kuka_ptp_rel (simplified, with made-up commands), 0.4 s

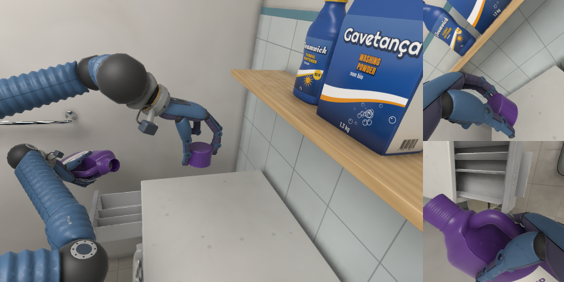R joints 74 -11 -96 112 -157 91 65, 443 430 82, 68 72 -10, 12 -25 -96, 82, tips 5 8 146, 25 103 142, 7 108 142, -9 111 136. L joints 105 23 -80 102 51 -100 82, 766 -9 366, 24 7 -97, -94 -21 -25, 54, tips 14 -10 146, 24 -79 143, 6 -79 144, -10 -36 57. Torso joints 345. Camera 646 -496 675, 26 84 -48, 96 -25 8

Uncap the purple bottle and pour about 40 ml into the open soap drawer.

R: GRIP(67.1)
L: GRIP(38.9)
